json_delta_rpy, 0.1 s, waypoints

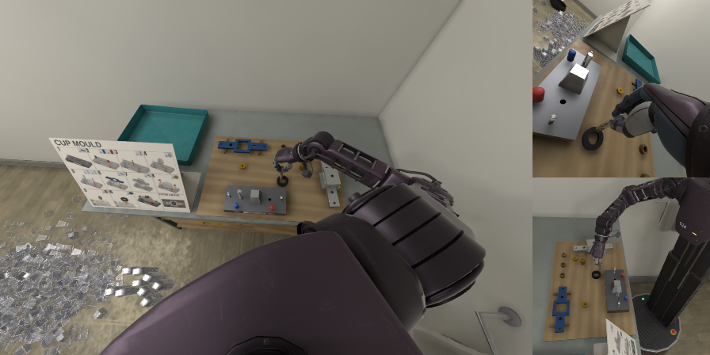R 383 -247 142, 0 -1 -100, 77 64 0, 4, tips 13 31 104, 21 47 106, 6 48 105, -9 35 47, -18 35 43. Base. Head -28 62. Camera 107 -34 722, 42 -22 -88, -47 -88 0

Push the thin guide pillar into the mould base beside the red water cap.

{"arm": {"position": {"x": -52.7, "y": 75.4, "z": -13.5}, "rotation": {"roll": 0.3, "pitch": 0.2, "yaw": 8.0}, "grip": 0.00, "thumb": {"thumb_x": 1.4, "thumb_y": 9.0, "thumb_z": -3.0}, "index": {"index_x": -1.3, "index_y": -5.0, "index_z": -1.8}, "middle": {"middle_x": -0.4, "middle_y": -4.0, "middle_z": -1.2}, "ring": {"ring_x": -0.2, "ring_y": 0.2, "ring_z": -0.3}, "little": {"little_x": 0.6, "little_y": -1.0, "little_z": 0.7}}, "base": {"forward": 0.0, "left": 0.5, "turn_left": 0.0}, "head": {"pan": 0.8, "tilt": 0.0}}
